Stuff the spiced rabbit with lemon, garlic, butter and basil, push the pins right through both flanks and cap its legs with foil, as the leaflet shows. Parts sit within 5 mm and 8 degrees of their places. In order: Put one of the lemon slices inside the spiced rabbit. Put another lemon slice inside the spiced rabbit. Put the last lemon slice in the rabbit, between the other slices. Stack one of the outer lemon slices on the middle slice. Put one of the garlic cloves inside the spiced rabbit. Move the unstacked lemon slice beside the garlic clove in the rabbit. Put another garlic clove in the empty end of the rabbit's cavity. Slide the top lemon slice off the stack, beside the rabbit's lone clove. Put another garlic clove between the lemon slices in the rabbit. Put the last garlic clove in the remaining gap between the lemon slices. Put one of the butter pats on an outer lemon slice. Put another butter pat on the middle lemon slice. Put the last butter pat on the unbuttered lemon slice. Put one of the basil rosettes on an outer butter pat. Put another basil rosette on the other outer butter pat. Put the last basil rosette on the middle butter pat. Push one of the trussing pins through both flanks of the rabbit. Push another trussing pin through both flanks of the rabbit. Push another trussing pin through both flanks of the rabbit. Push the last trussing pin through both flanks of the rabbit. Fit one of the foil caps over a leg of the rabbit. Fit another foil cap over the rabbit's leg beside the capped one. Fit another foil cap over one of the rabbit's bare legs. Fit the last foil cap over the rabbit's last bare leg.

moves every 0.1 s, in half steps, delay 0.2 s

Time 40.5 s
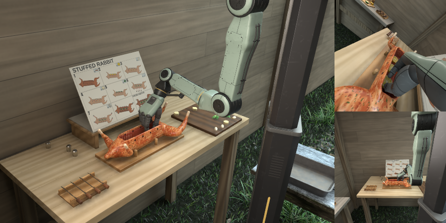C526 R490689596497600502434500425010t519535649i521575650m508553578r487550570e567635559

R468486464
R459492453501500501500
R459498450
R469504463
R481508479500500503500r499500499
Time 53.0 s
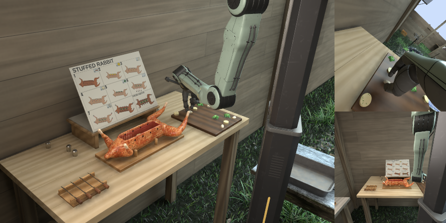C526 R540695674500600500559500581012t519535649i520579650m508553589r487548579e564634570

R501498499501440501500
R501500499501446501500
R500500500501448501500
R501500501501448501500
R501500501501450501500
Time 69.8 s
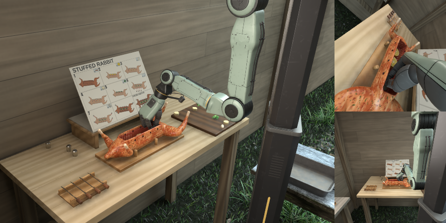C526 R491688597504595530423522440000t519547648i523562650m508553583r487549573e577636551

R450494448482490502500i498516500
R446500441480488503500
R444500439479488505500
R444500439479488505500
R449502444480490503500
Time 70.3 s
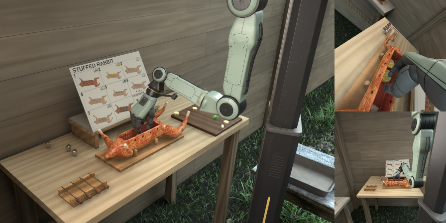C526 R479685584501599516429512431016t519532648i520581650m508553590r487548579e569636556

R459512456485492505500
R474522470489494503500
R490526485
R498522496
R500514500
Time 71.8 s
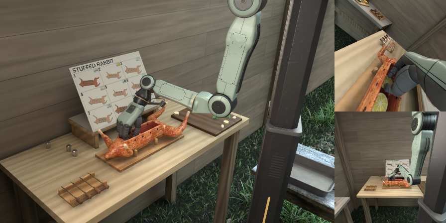C526 R468690571496600501434499425010t519535649i521577650m508552589r487548579e563635558

R500504500
Ri501493498m500500496r500500496
Rm500500496r500500497
Rm500500496r500500497
Rm500500496r500501497
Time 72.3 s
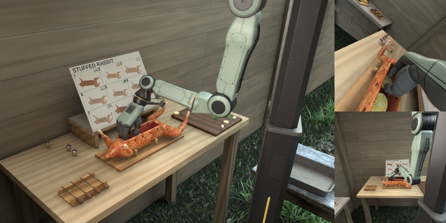C526 R468690571497600502434499425010t519534648i521575650m508552584r487548574e563635558

hold
Rm500501497r500501498
R501502501
R501498501r500501498
R501494501
R500480500t501503499i501496499
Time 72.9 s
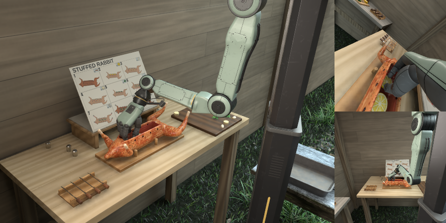C526 R468690571497600502434499425011t519534648i521575650m508553579r487550571e563635558

R503470503m500500502r500500501
R518474519504500496500t500503500r500500502
R534482537508500494500m500499503r500499503
R544490552511500491500
R553498561512500490500
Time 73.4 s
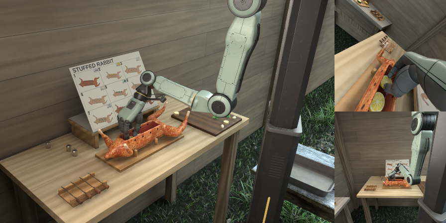C526 R471685574499600504434502425011t520534648i521574650m509553580r487550571e564635558

R556502563514500488500
R556504561514500488500t500504499i500496499
R545510551511500491500t500505499i500495499m500501499r500501499
R535518539510500493500m500501498r500501498
R520522522m500501497
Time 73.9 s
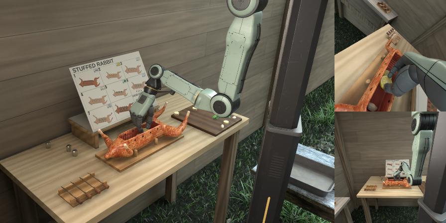C526 R486685591507599515435516426010t519534649i521574650m509552582r487549572e567635558

R504522507
R500514500t500504499i500497499m500500501r500500501
Rt500501500i500502500m499501504r500499506
Rt500499500i499505500m499500506r500499507
R500500500r500499506
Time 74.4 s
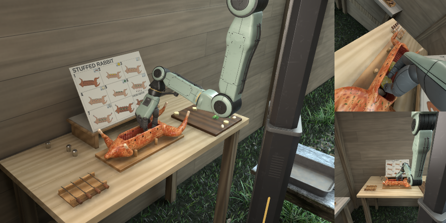C526 R489689595509598518435520426010t519534649i521574650m509553580r487550571e567636558

Rm500501504r500499504
Ri500501500m500500503
hold
Rm500500502
Rm500500502
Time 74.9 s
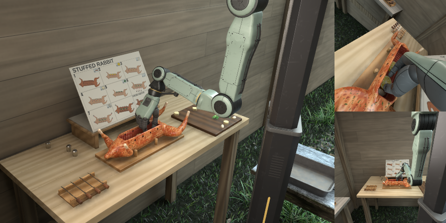C526 R489689595509598518435520426014t519533649i520579650m508554587r487548579e567636558

hold
R500498500m500499501
R500484500m500499501
R500464500
R500444500
R504434501500502500500t500501500i500499500
R527446509497514500500t500504499i500497499
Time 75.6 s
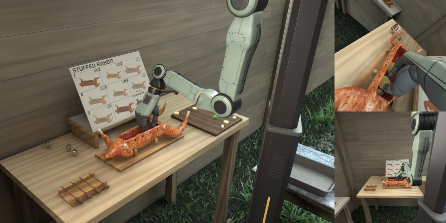C526 R489684595509598519435520426014t519533649i521579650m508553589r487548580e567635558

R554466518494526503500t501507499i501494499m500500496r500500497
R580484523493530504500t500501500i499500500m500500501r499500500
R594494525493532504500t500502500i500498500m500500499r500500499
R594502525494530503500t500496501i500502501m500500502r500500502
R590506527494526503500m500500501
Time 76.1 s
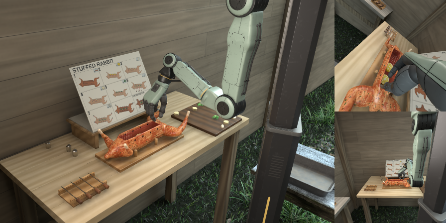C526 R503673599508599513422515439008t520538648i521576650m508552588r486548578e575636551

R586506529497526503500
R583506529499524501500
R583508529499524501500
R583510529497524500500
R582510530497524500500
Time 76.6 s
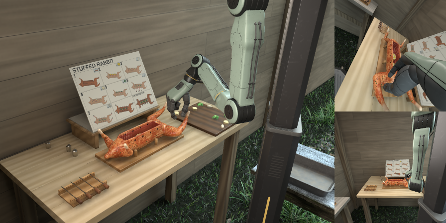C526 R527674606506600507409508460011t520535649i521577650m508552589r487548580e577635540

R580512534499526501500
R580516537500526500500
R583518543499526499500
R588520550499528499500
R588524553500528500500
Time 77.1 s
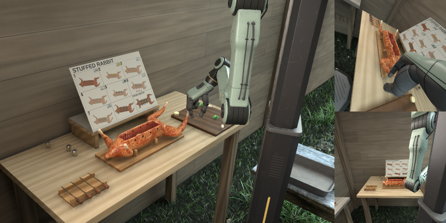C526 R549677615503600503401504483011t520534649i521577650m508552589r487548580e571635540

R587526554500526500500
R584524554500524500500
R579522553500524500500
R566518546500522500500
R551514534501516499500
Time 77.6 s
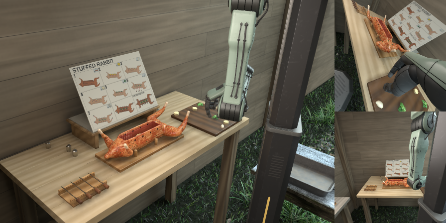C526 R572683629501600501400501508011t520534649i521577650m508552589r487548580e572636553

R530510520501510499500
R512504508
hold
hold
R501504499
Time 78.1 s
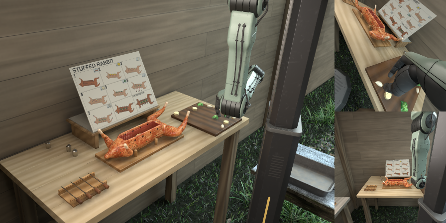C526 R582686636500600501402500519011t520534649i521577650m508552589r487548580e575636558

R500522494
R497542489500498500500
R497552489
R497548492
R498536496
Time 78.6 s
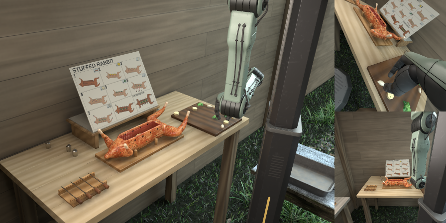C526 R581692634500600502402500518011t520534649i521577650m508552589r487548580e574636556

R501524499
R500512500
R500504500
Ri499501500
hold
